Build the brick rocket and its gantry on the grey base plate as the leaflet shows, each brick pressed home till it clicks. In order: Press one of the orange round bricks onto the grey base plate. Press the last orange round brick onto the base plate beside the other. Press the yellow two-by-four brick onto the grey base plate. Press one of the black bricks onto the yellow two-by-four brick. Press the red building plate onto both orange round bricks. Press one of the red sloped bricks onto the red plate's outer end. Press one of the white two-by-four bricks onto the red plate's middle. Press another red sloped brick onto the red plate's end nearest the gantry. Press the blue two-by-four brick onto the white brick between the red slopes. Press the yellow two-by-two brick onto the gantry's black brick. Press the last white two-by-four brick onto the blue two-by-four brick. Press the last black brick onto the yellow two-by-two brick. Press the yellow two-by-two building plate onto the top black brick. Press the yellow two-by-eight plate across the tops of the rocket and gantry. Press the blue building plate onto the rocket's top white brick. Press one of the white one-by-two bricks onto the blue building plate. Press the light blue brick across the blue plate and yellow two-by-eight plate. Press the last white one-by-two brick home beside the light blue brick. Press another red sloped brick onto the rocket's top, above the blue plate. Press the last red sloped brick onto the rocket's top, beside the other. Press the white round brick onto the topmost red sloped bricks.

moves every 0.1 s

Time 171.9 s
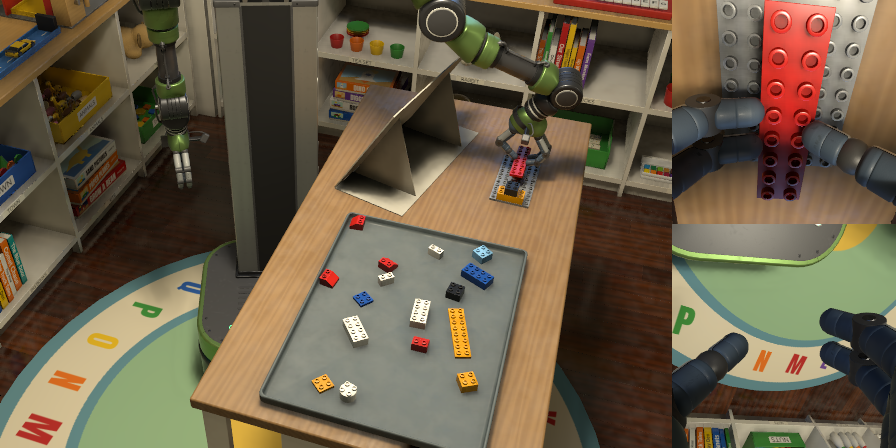C540 R398839693510592463524461411045t500468645i512530647m488530647e398696690 L620791654501600500406501534021t500519629i512481631m488481631e561693656

L500505498501500504500
L499506499
L500505499
L500504499
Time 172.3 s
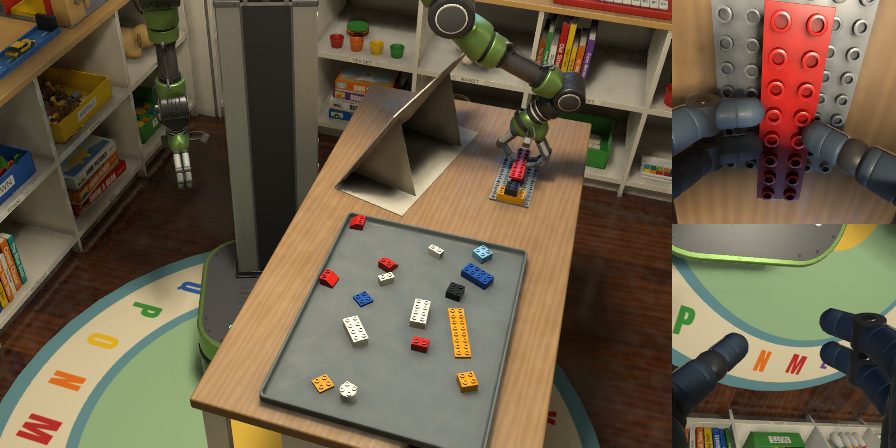C540 R398839693510592463524461411045t500468645i512530647m488530647e398696690 L620792654498600501406498534021t500519629i512481631m488481631e565691655

L500502500
L500502501t500494497
L499502501
L498503501
L498504500
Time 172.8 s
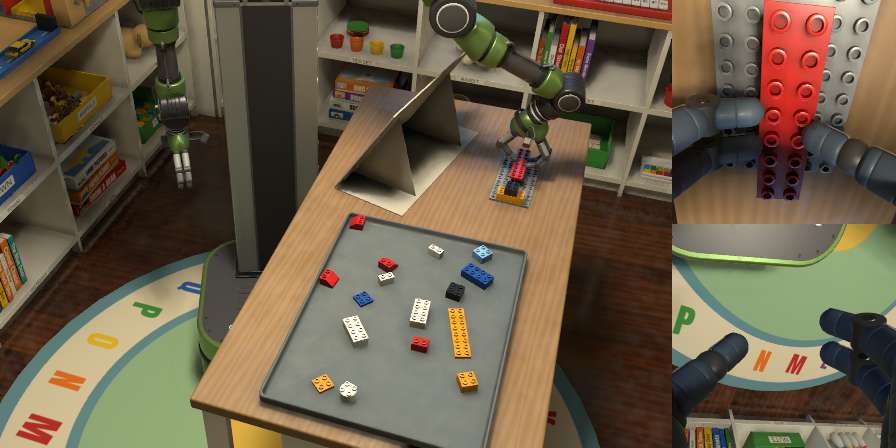C540 R398839693510592463524461411045t500468645i512530647m488530647e398696690 L620792654498600500406498534021t500519628i512481631m488481631e566690655

L499506500
L500510500
L500515500
L500519500
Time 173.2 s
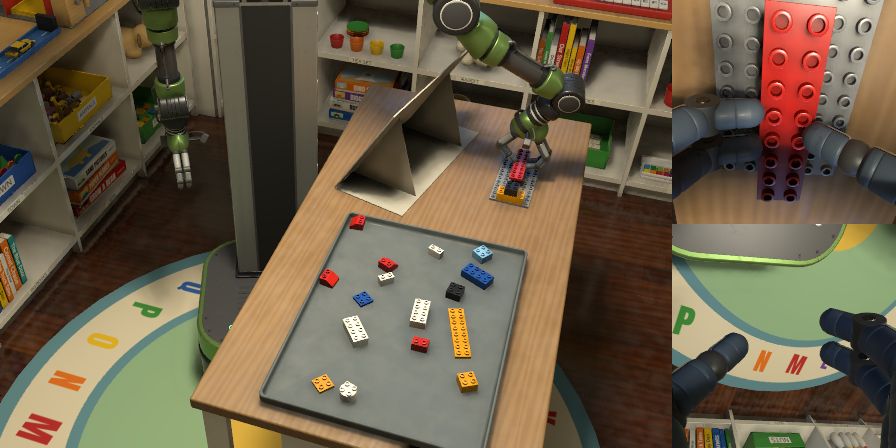C540 R397839693510592463523461411045t500468645i512530647m488530647e398696690 L620794654498600501406498534021t500519628i512481630m488481630e568689655

L499521500t500497500i500503500m500503500
hold
L498518500
hold
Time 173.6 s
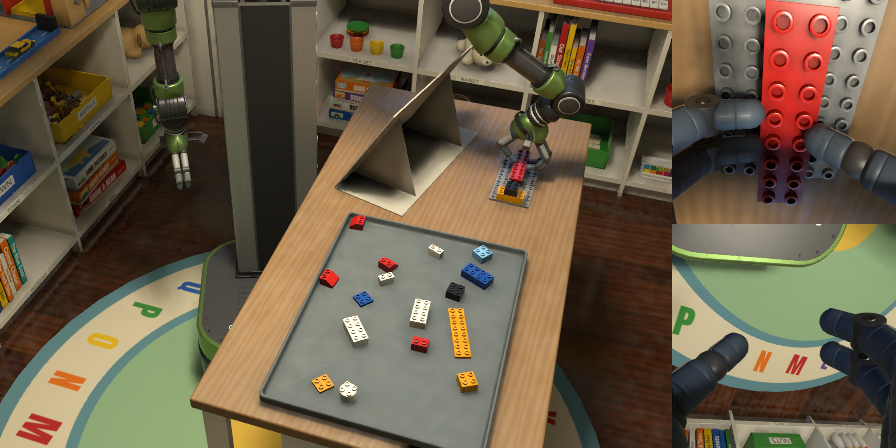C540 R397839693510592463523461411045t500468645i512530647m488530647e398696690 L620794654498600501406498534022t500520626i512481629m488481629e574685654

hold
Lt500495501i500504500m500504500
L498517500500500500500
hold
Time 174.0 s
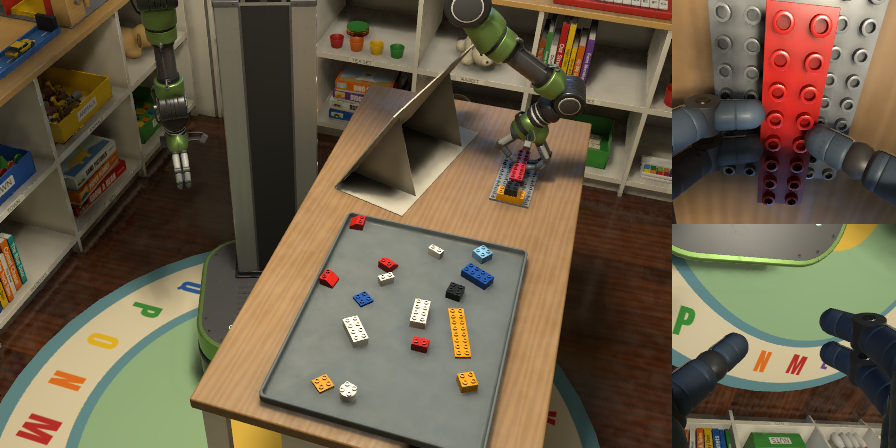C540 R397839693510592463523461411045t500468645i512530647m488530647e399696690 L620794654497600501406497534022t500520625i512481629m488481629e575684654

hold
hold
hold
L498508500t500491500i500506499m500506499
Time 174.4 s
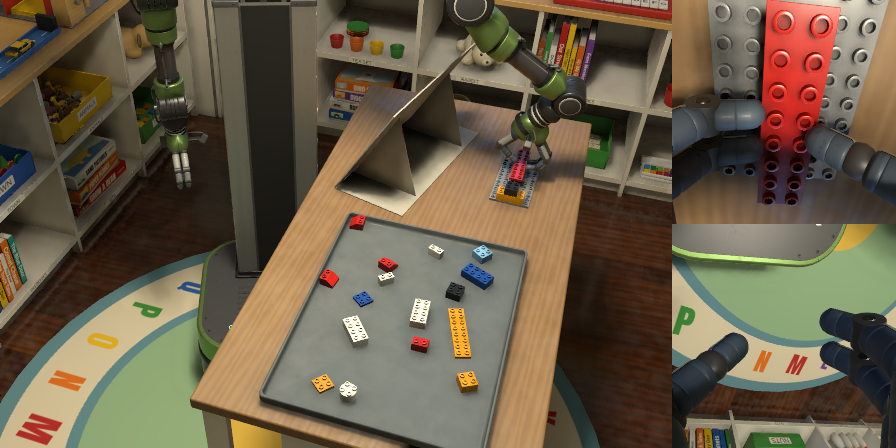C540 R397839693510592463523461411045t500468645i512530647m488530647e399696690 L620794654497600501406497534022t500520625i512481629m488481629e576683654

L498500500t500493500i500505500m500505500
L498498500t500498500i500502500m500502500
Lt500501498i500500499m500500499
Lt500503498i500498499m500498499
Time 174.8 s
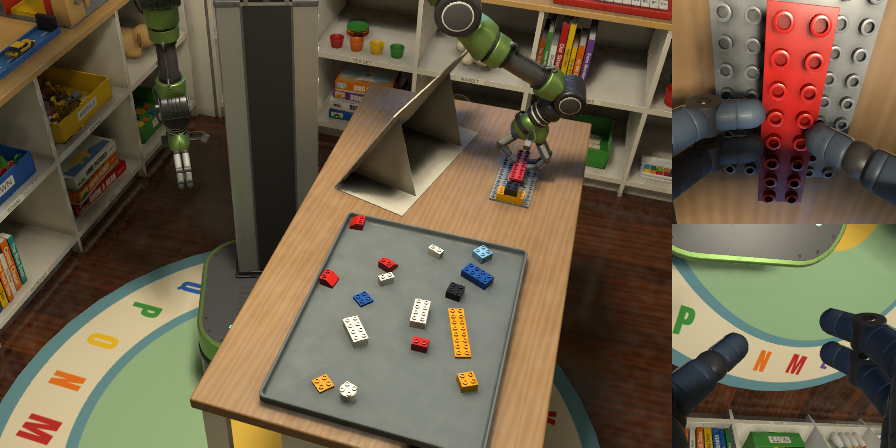C540 R398839693510592463524461411045t500468645i512530647m488530647e398696691 L620794654497600501406497534022t500520626i512481629m488481629e568689655

Lt500504499i500496500m500496500
Lt500503501i500494500m500494500
Lt500503503i500495501m500495501
Lt500503503i500496501m500496501
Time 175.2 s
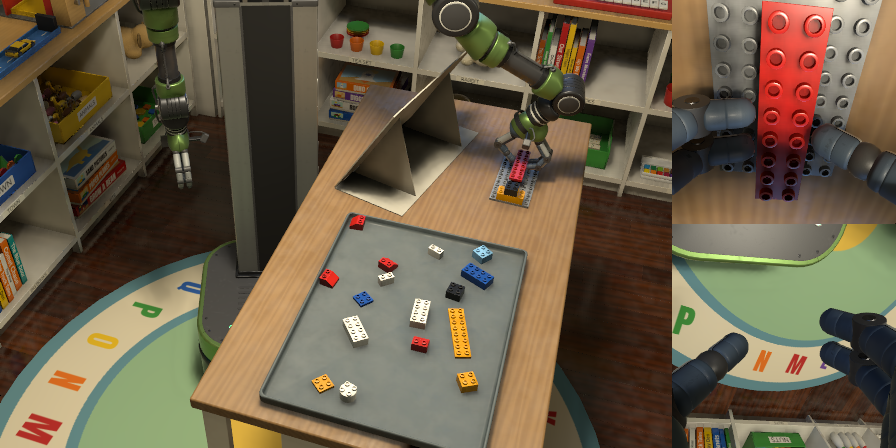C540 R398839693510592463524461411045t500468645i512530647m488530647e398696691 L620793654498600501406497534032t500525627i512476629m488476629e567689655

L500500500t500506502i500494501m500494501
L500491498t500506502
L498482497i500496501m500496501
L498482497
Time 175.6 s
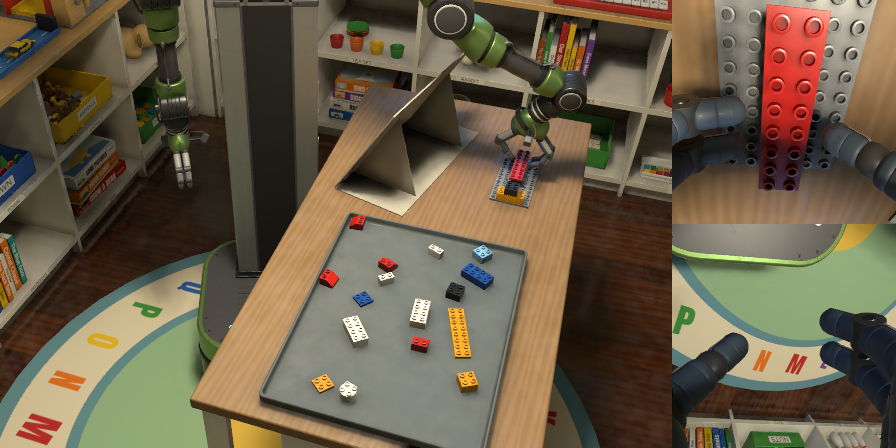C540 R398839693510592463524461411045t500468645i512530647m488530647e398696690 L620790653498600501406497534043t500531629i512470630m488470630e565691655

hold
Lt500501500
hold
hold
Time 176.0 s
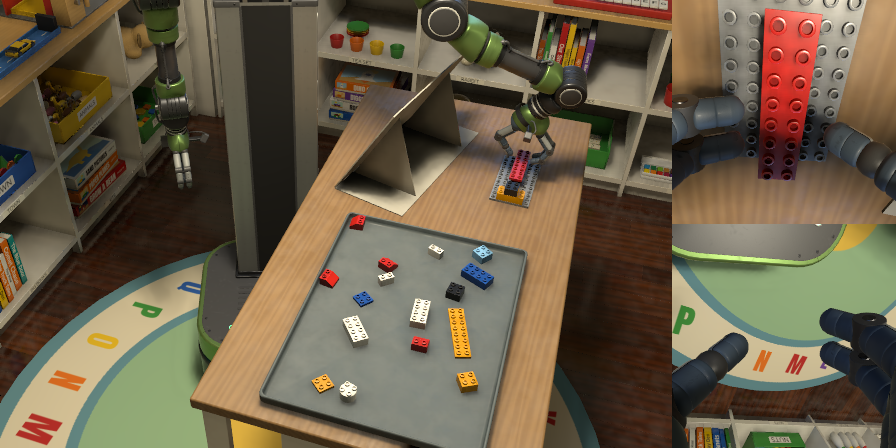C540 R398839693510592463524461411045t500468645i512530647m488530647e398696690 L619788653498600501406497534044t500532629i512470631m488470631e562693655

hold
Lt500502502i500498502m500498502
Lt500512511i500489510m500489510
Lt500527516i500473515m500473515
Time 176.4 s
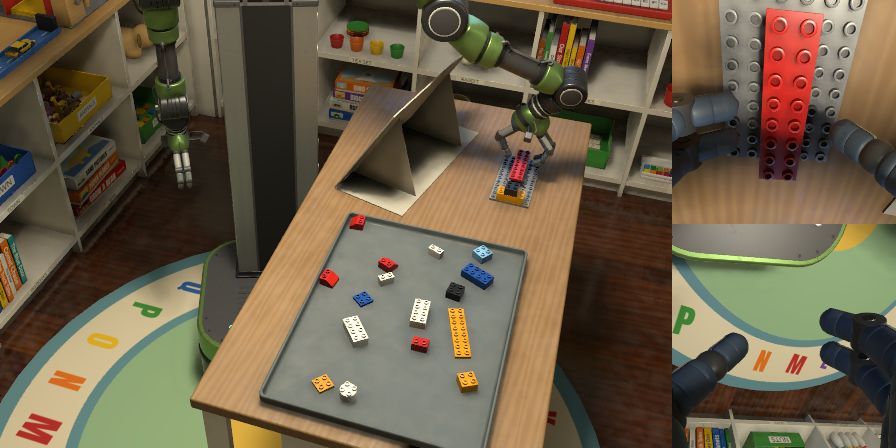C540 R398839693510592463524461411045t500468645i512530647m488530647e398696690 L619788653498600501406497534060t500539637i512463638m488462638e562693655

Lt500536513i500468513m500468513
Lt500529505i500473506m500473506
hold
Lt500507499i500491499m500491499
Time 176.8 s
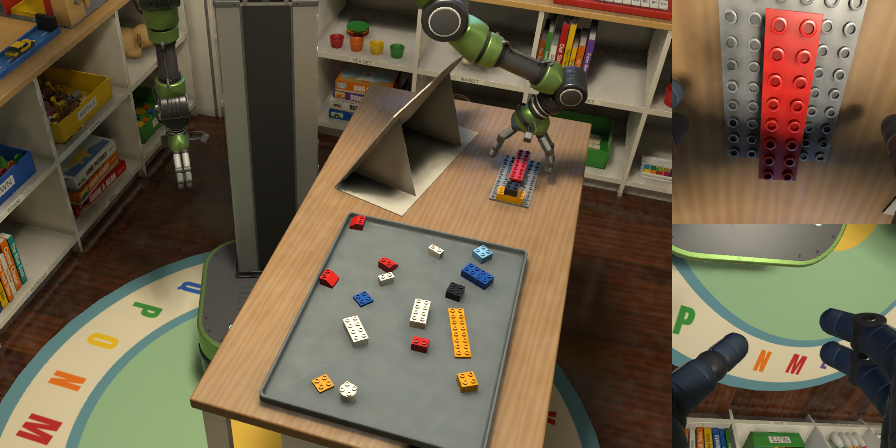C540 R398839693510592463524461411045t500468645i512530647m488530647e398696690 L619788653498600501406497534126t500573645i512430647m488430647e562693655

hold
Lm500497500
L496498494500501499500t500490500i500509500m500510500
L491493483499503497500t500487500i500513500m500513500
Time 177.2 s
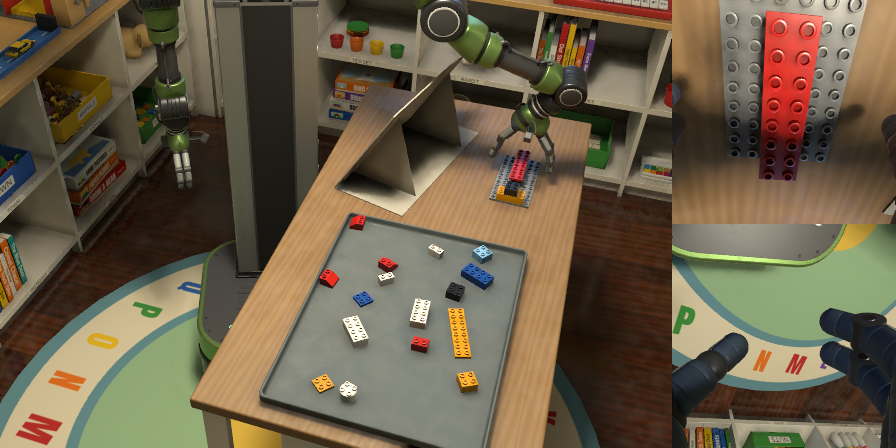C540 R398839693510592463524461411045t500468645i512530647m488530647e398696690 L619787652498600501406498535119t500569646i512433647m488433647e561693655

L483489467498505492500t500488500i500512500m500511500
L474485453496507487500t500489500i500511500m500511500
L466485442495507486500t500488500i500512500m500512500
L460488436495507488500t500489500i500512500m500511500
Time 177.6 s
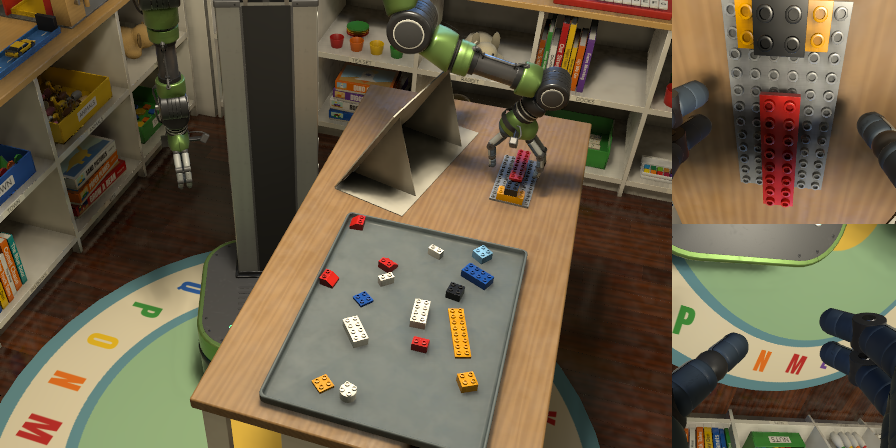C540 R398839693510592463524461411045t500468645i512530647m488530647e398696690 L611783638510599497409511541089t500554646i512448647m488448647e544700654

L457492433495506491500t500489500i500512500m500511500
L454497433496506495500t500489500i500512500m500512500
L452500434497505498500t500489500i500512500m500512500
L450502435497505500500t500488500i500512500m500512500
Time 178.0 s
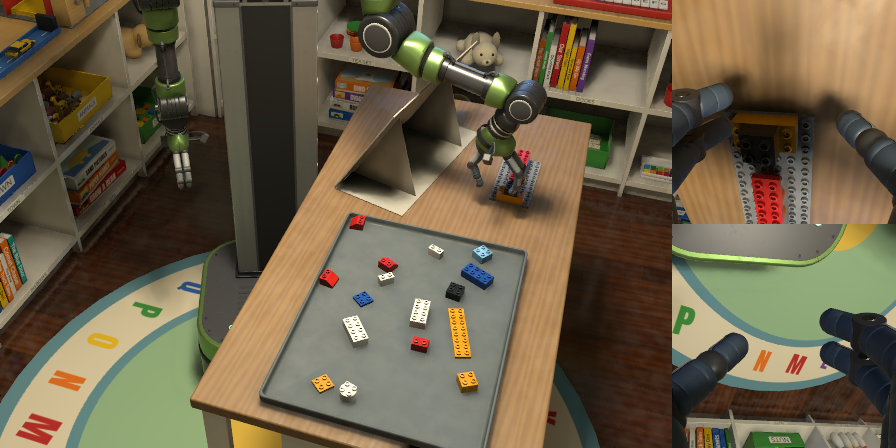C540 R398839693510592463524461411045t500468645i512530647m488530647e398696690 L596781617516598492413518546062t500541646i512462647m488461647e531702654

L448502437498505502500t500499500i500501500m500501500
L445503439499505503500t500491499i500507499m500507499
L443503441500506504500t500496500i500504500m500504500
L441504443500506504500t500495500m500505500
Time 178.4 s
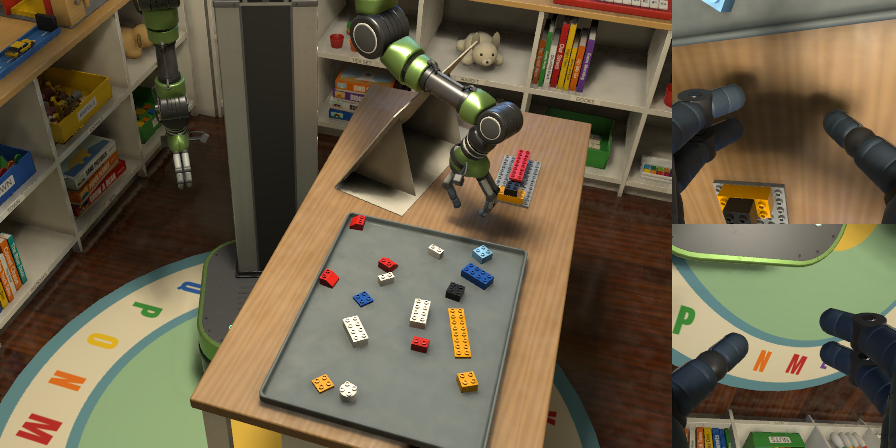C540 R398839693510592463524461411045t500468645i512530647m488530647e398696690 L578782597513599491416516551048t500534645i512469646m488468647e527703652

L439503445501507505500t500491498i500507499m500507499
L437503447503507507500t500482495i500514497m500514497
L436503449504509508500t500501500i500499500m500499500
L434503451506510508500m500495501
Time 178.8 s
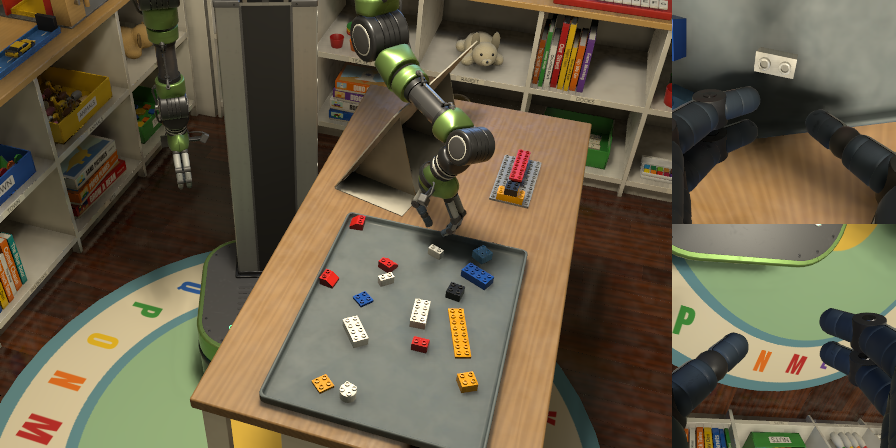C540 R398839693510592463524461411045t500468645i512530647m488530647e398696690 L558782581507600494420509559034t500525644i512475646m488474646e527702647

L435503455506510507500
L438503460505509506500
L447505468503508504500
L459509476502506503500
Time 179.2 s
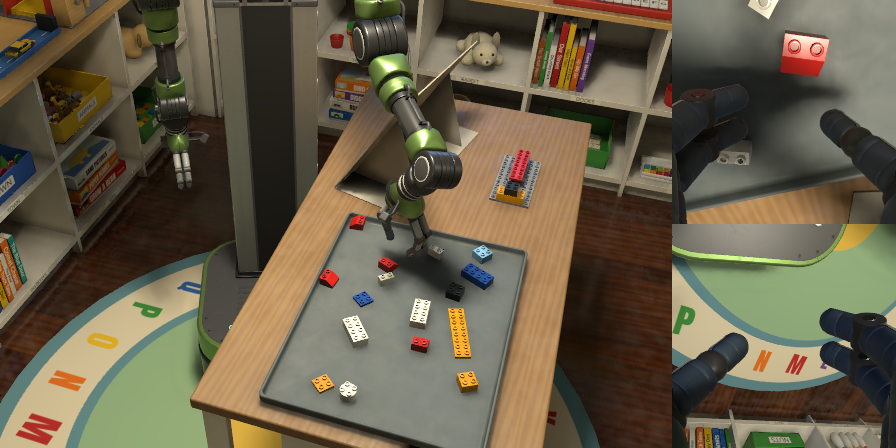C540 R398839693510592463524461411045t500468645i512530647m488530647e398696690 L538783569501600500426501567045t500532645i512470646m488469646e526700636

L472511485
hold
hold
L498502499
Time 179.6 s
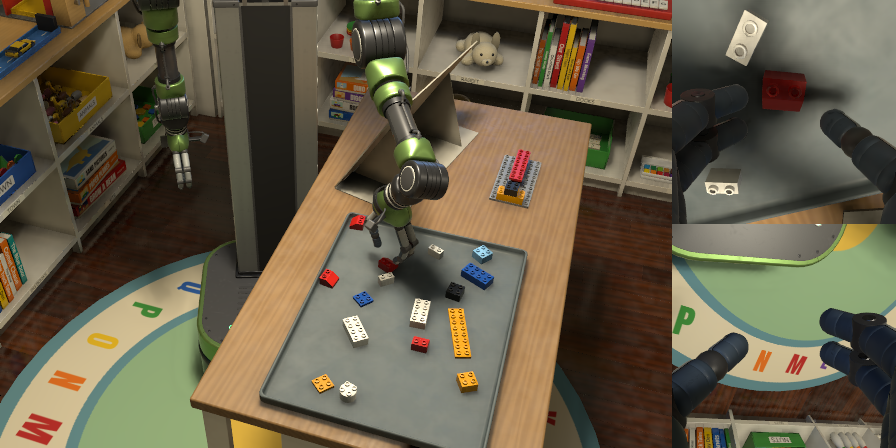C540 R398839693510592463524461411045t500468645i512530647m488530647e398696690 L533786567500600500427500568045t500532645i512470646m488469646e525699632

hold
hold
L501506500
L502511499
L502517499
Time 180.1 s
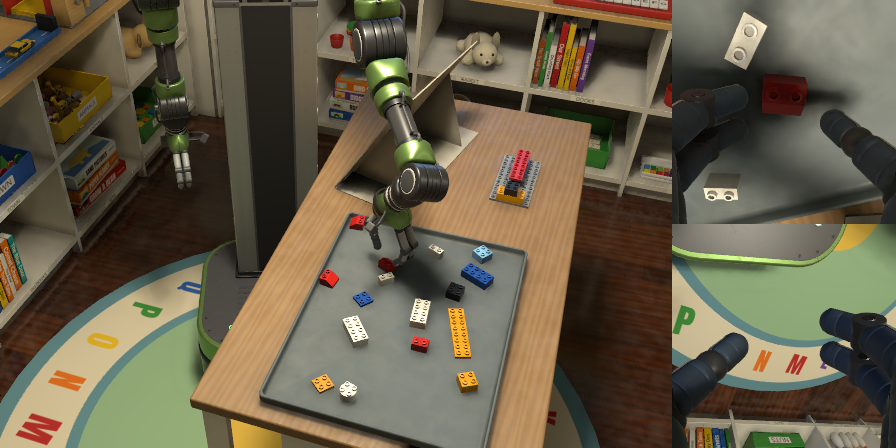C540 R398839693510592463524461411045t500468645i512530647m488530647e398696690 L533788566500600500427500568045t500532645i512470646m488469646e526698631

L502521499
L501521500
L501518500t500496500i500504500m500504500
L500513500t500489500i500512500m500512500
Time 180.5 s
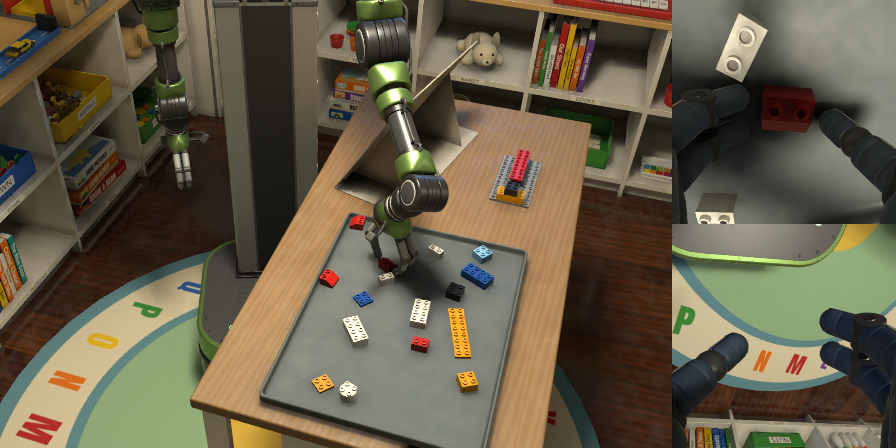C540 R398839693510592463524461411045t500468645i512530647m488530647e398696690 L533794566500600500427500568041t500530645i512471646m488471646e527697627

L500508500t500489500
Lt500489500i500512500m500512500
Lt500496499i500503499m500503499
Lt500486494i500511496m500511496
Lt500475488i500519492m500519492
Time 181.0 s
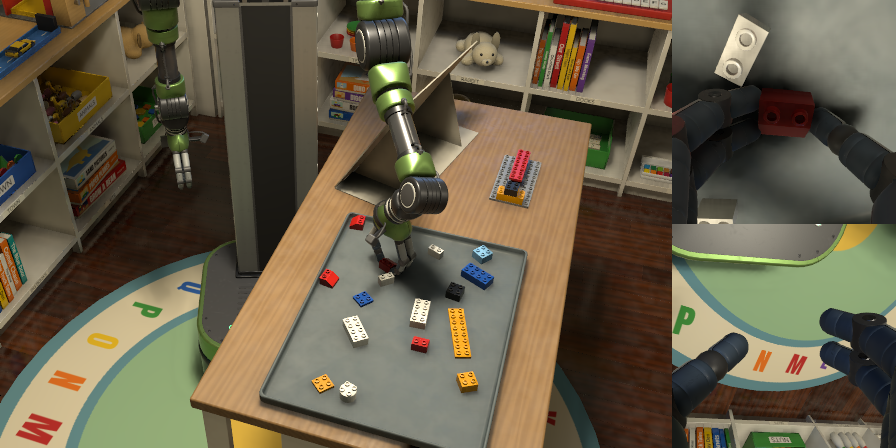C540 R398839693510592463524461411045t500468645i512530647m488530647e398696690 L533795566500600500427500568027t500523645i512479647m488478647e527696626

Lt500473487i500522491m500522491
L500500500t500473487i500523491m500523491
L500492500
L501483501t500474488
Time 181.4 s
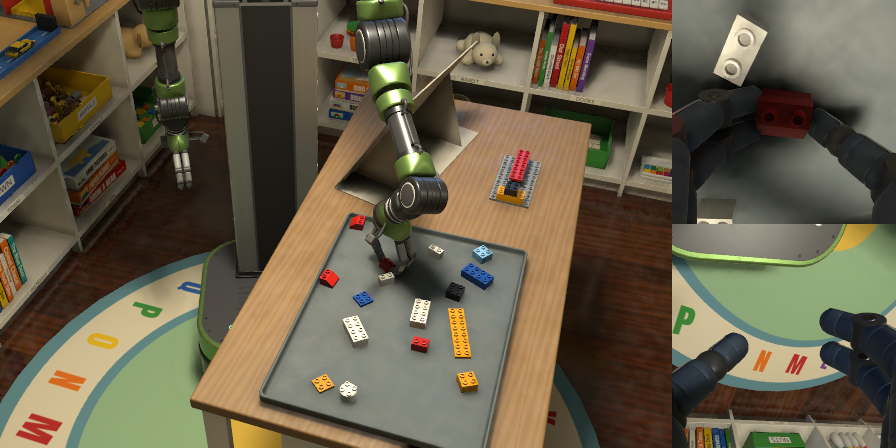C540 R398839693510592463524461411045t500468645i512530647m488530647e398696690 L533794566500600500427500568025t500521644i512479646m488479646e527697626

L505476503m500524491
L511475507
L523480514499498500500
L536487522499496499500
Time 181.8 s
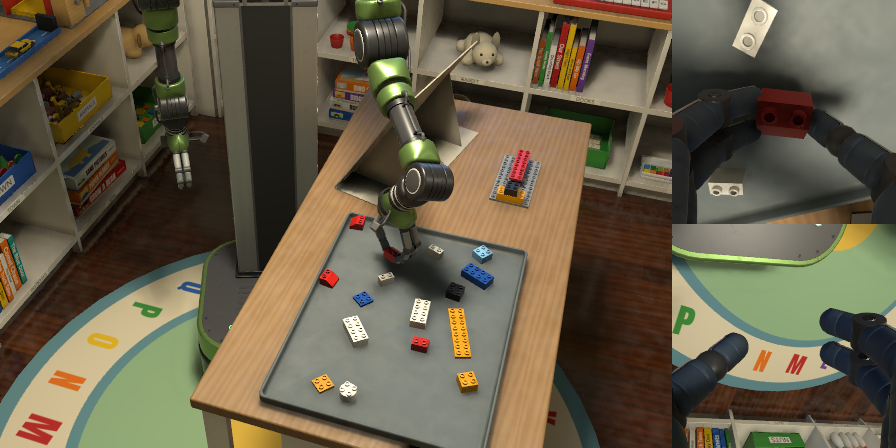C540 R398839693510592463524461411045t500468645i512530647m488530647e398696690 L535787567500600500427500568025t500521644i512479646m488479646e527699632

L549492531498494498500
L558494538496492496500
L562495545494491494500
L562495548493491492500
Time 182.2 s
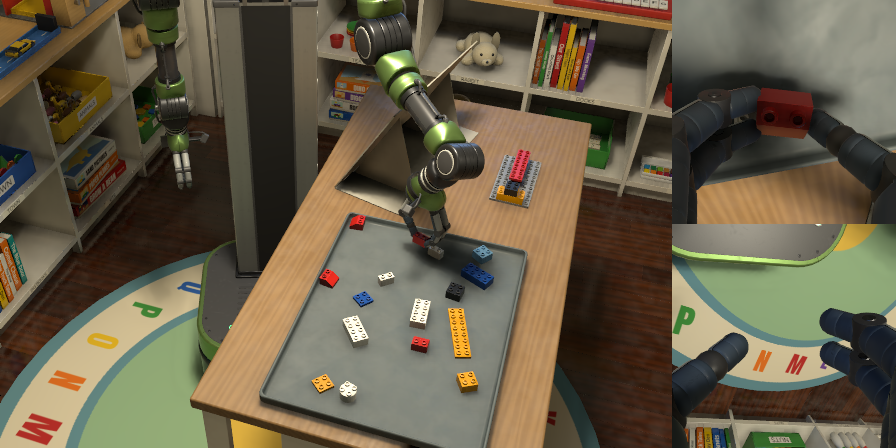C540 R398839693510592463524461411045t500468645i512530647m488530647e398696690 L554784578503600496422505562025t500521644i512479646m488479646e528701642

L560495551494492491500
L559494553495492491500
L558494554496493492500
L556495556498494493500
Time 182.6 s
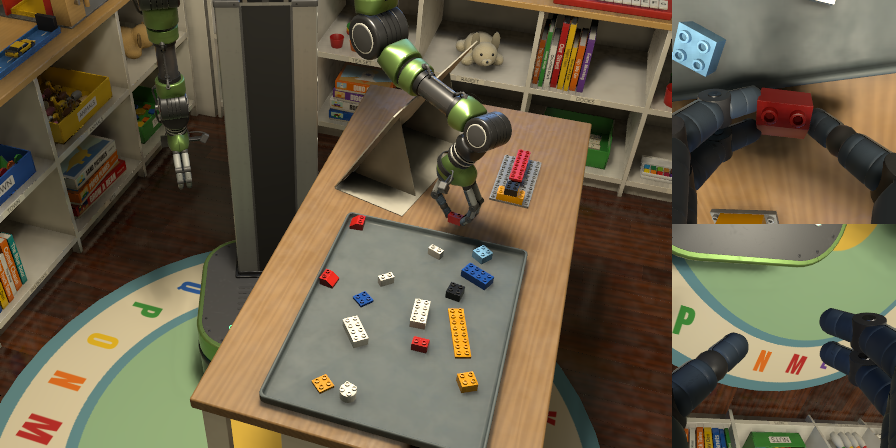C540 R398839693510592463524461411045t500468645i512530647m488530647e398696690 L574781594511599489417515554025t500521644i512479646m488479646e526703652

L554495558499495494500
L553495560500496495500
L551495562501496496500
L548496564501496497500
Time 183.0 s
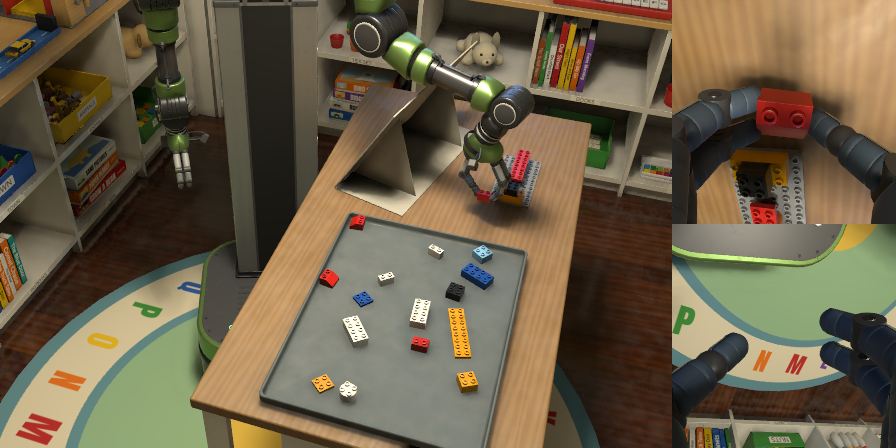C540 R398839693510592463524461411045t500468645i512530647m488530647e398696690 L592780612517598488415520549025t500521644i512479646m488479646e527703655

L546497565502496498500
L544499566503495499500
L542502568504495502500
L540506569504494505500
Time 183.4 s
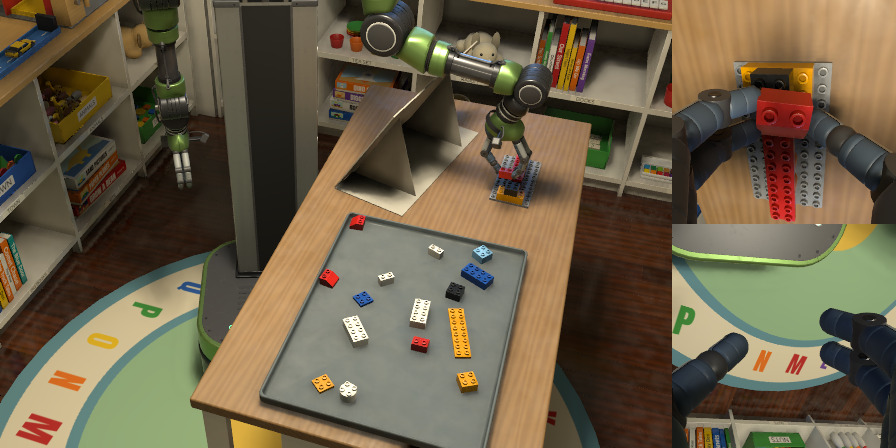C540 R398839693510592463524461411045t500468645i512530647m488530647e398696690 L607779633518598491413520545025t500521644i512479646m488479646e532702656

L538507570505493508500
L535508568505492511500
L529508563504493511500
L523508554503494509500
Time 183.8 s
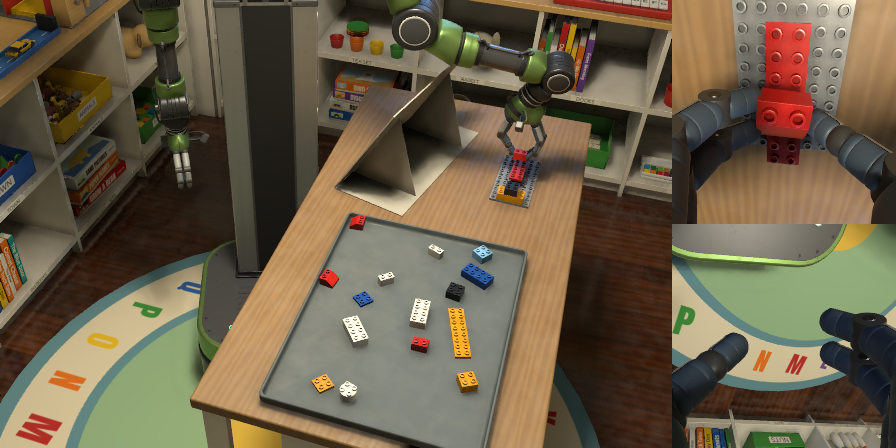C540 R398839693510592463524461411045t500468645i512530647m488530647e398696690 L619781654508600496408509539025t500521644i512479646m488479646e549698657

L516512540502495505500
L509514525
L504512513
L501507505501499500500
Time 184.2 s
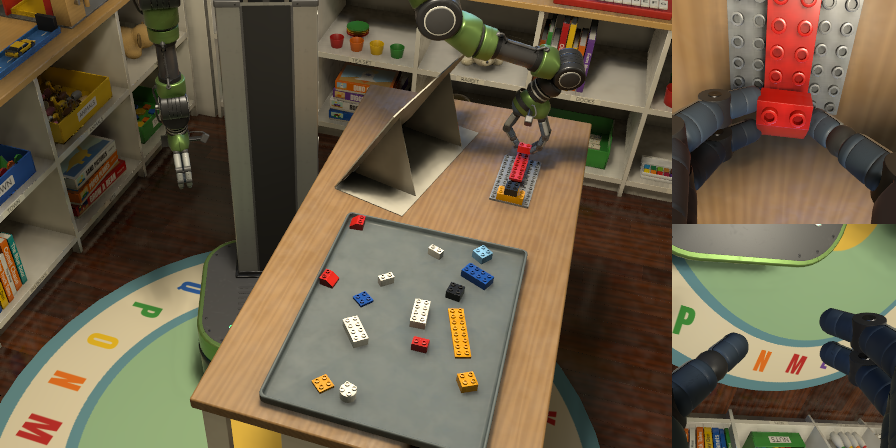C540 R398839693510592463524461411045t500468645i512530647m488530647e398696690 L623785665503600498406504535025t500521644i512479646m488479646e559694660

hold
hold
L500501500
hold
L500501500
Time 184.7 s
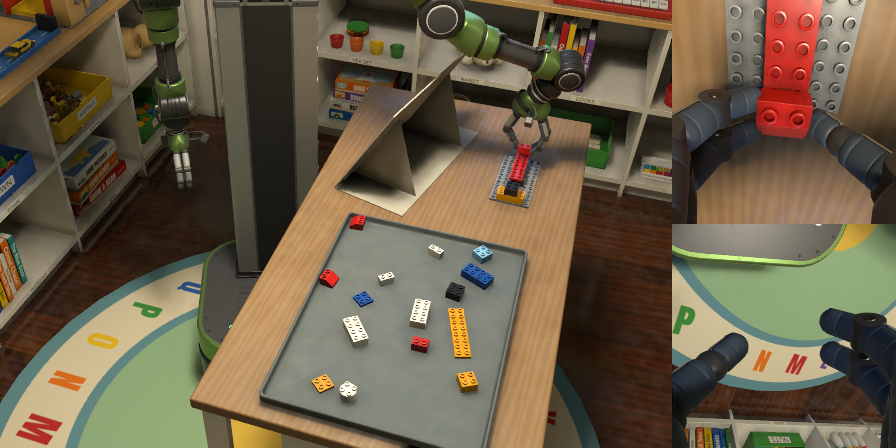C540 R398839693510592463524461411045t500468645i512530647m488530647e398696690 L623786665503600499406504535025t500521644i512479646m488479646e560694660

L500503500500499500500
L500504500
L500505500t500475489i500524490m500524490
L499505499500499500500
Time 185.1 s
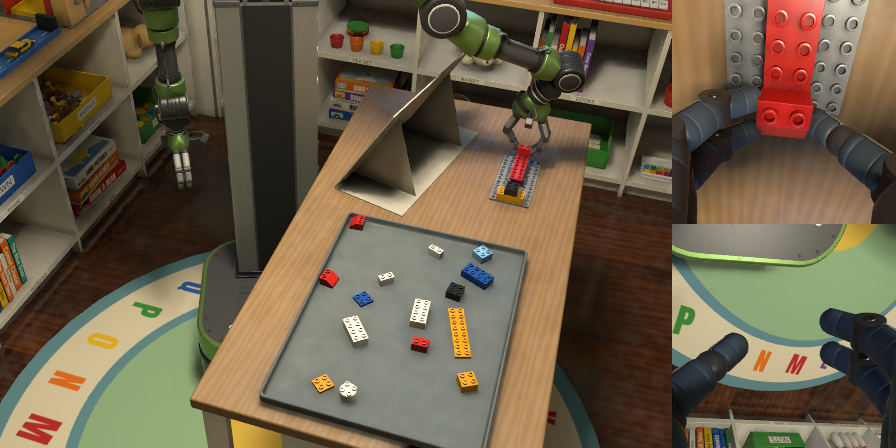C540 R398839693510592463524461411045t500468645i512530647m488530647e398696690 L624787665503600499406504534025t500521644i512479646m488479646e561693660

L499505499
L499507499
L499509500
L499512500
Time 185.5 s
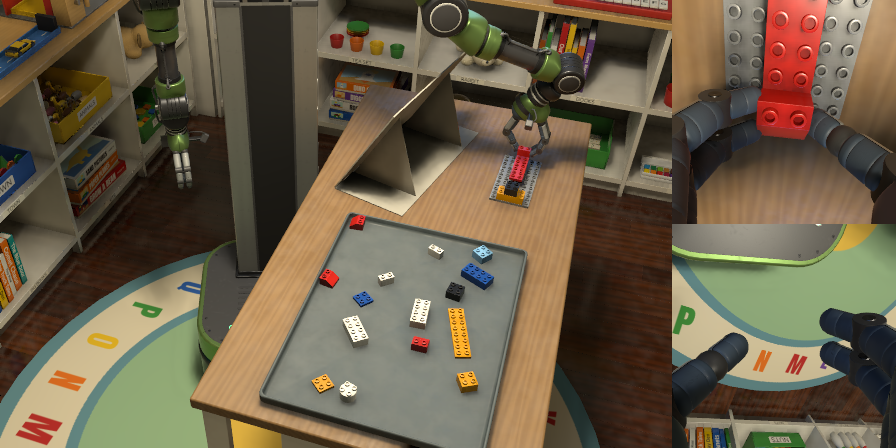C540 R398839693510592463524461411045t500468645i512530647m488530647e398696690 L624788665503600499406504533025t500521644i512479646m488479646e562693660

L499514500
L499513500
L499512500t500473488i500522492m500523492
hold
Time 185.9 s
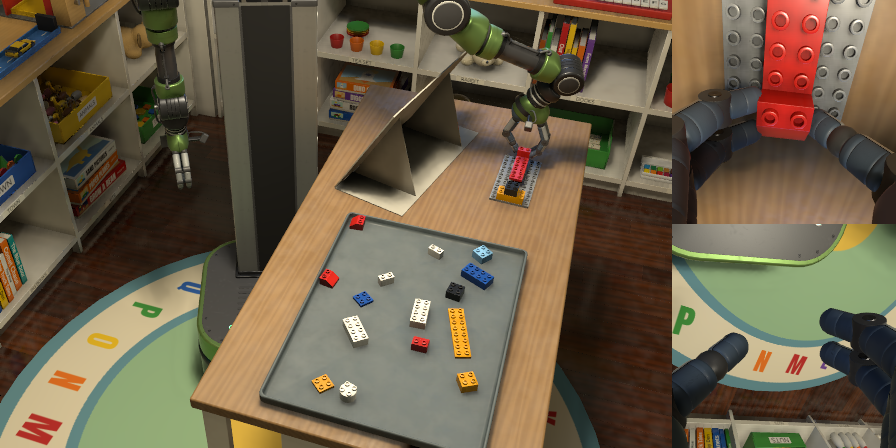C540 R397839693510592463523461411045t500468645i512530647m488530647e398696690 L624789665504600499406504533025t500521644i512479646m488479646e564692660

hold
hold
L499506500
L499501500t500479492i500517494m500517494
L499500500t500493498i500506499m500506499
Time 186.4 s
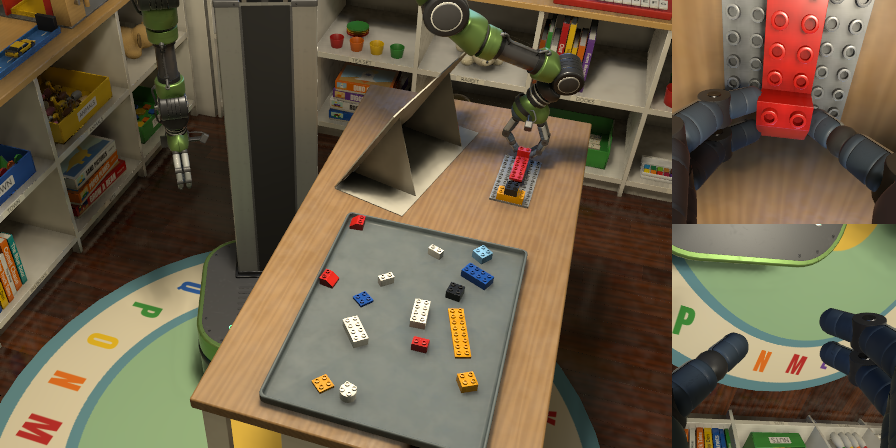C540 R398839693510592463524461411045t500468645i512530647m488530647e398696690 L624788665504600499406504533025t500521644i512479646m488478646e563692660

Lt500501500i500499500m500499500
Lt500502500i500499500m500499500
Lt500503500i500497500m500497500
Lt500503500i500497500m500497500
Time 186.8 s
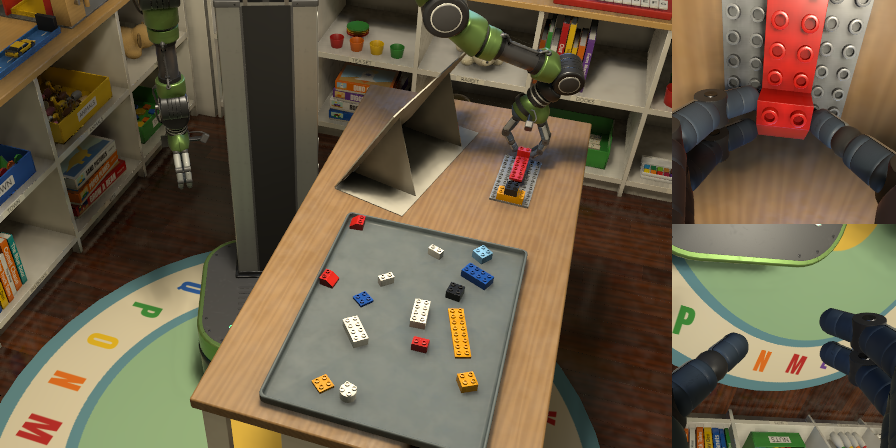C540 R398839693510592463524461411045t500468645i512530647m488530647e398696690 L624788665503600499406504533032t500525644i512476646m488476647e562693660

Li500497500m500497500
Li500497500m500497500
Lt500502501i500497500
Lt500502501m500498500
L500499499t500505501i500496500m500496500
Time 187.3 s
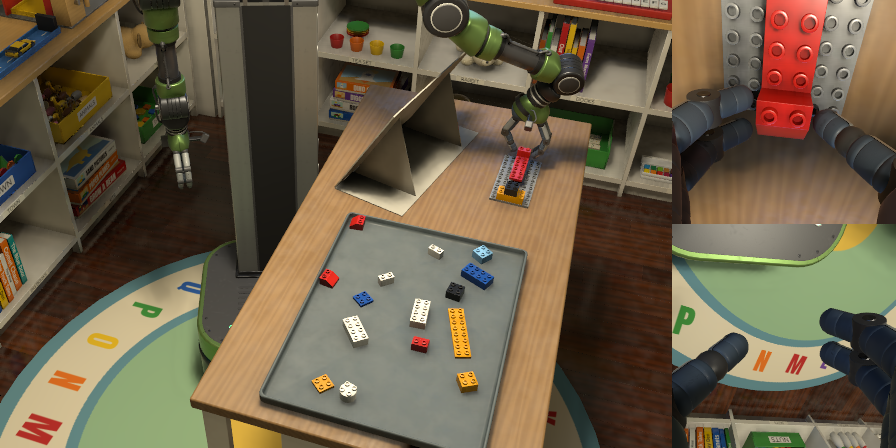C540 R398839693510592463524461411045t500468645i512530647m488530647e398696690 L624788665503600499406504533038t500528645i512472647m488472647e562693660

L499489499
L498478498500502500500
L495475492500506499500
L490479484500512499500t500501500
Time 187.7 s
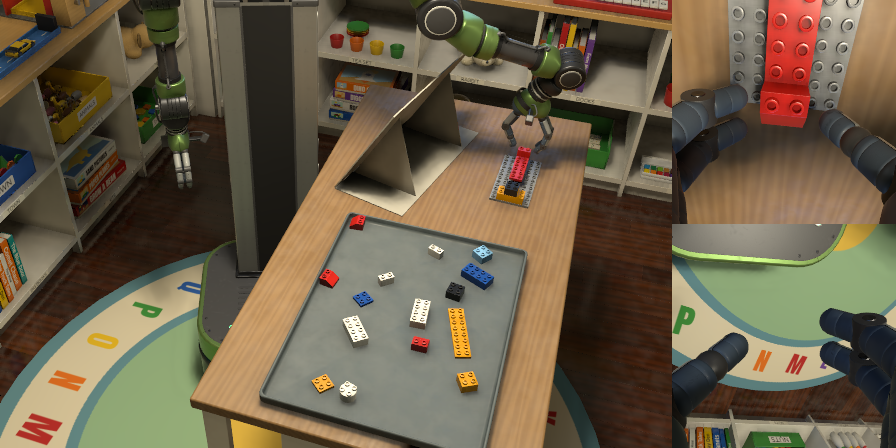C540 R398839693510592463524461411045t500468645i512530647m488530647e398696690 L623783665504600499406504535045t500531645i512469647m488469647e558695660

L483487472500521500500
L477492461500529500500
L473496451501535501500
L470497446501539501500
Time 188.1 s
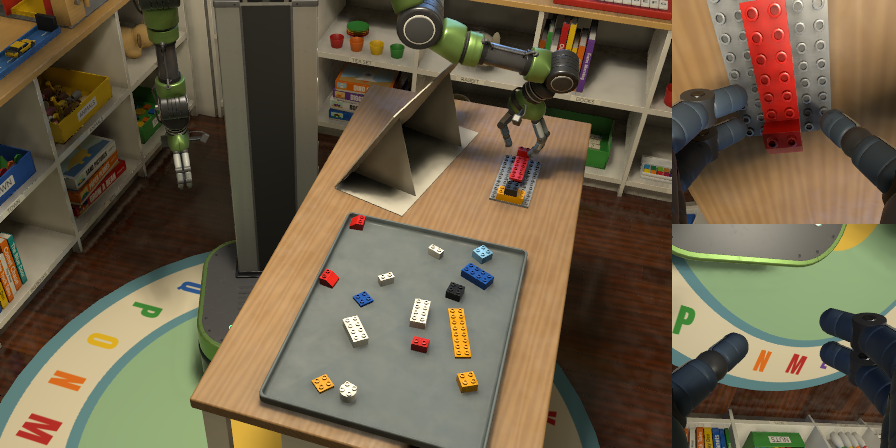C540 R398839693510592463524461411045t500468645i512530647m488530647e398696690 L617779654503600498420504560046t500532645i512469647m488469647e548699656

L469498444501541501500
L468498444501542501500
L468500444501542501500
L468503443501542501500
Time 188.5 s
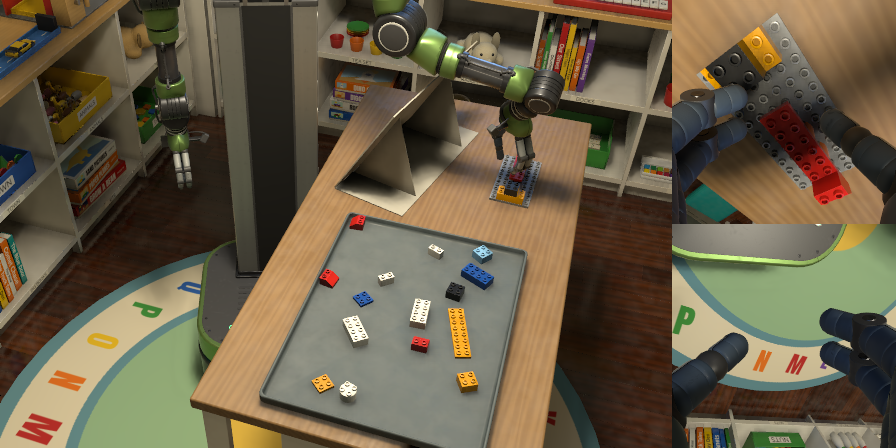C540 R398839693510592463524461411045t500468645i512530647m488530647e398696690 L606778636501600498455502589046t500532645i512469647m488469647e537701653

L468507444501542501500
L468510444501541500500
L469511446500540500500
L471511448500538500500
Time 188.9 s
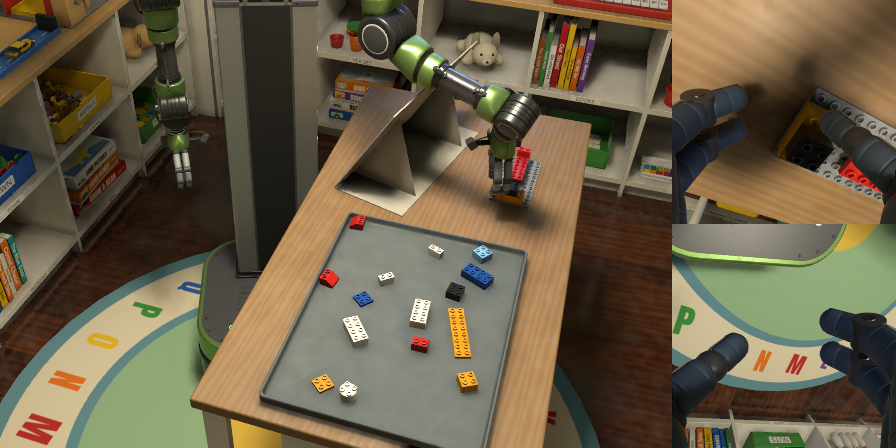C540 R398839693510592463524461411045t500468645i512530647m488530647e398696690 L596781618500600500500500600046t500532645i512469647m488469647e530702651

L474510456500533500500
L479509464500527500500
L486506477500517500500
hold
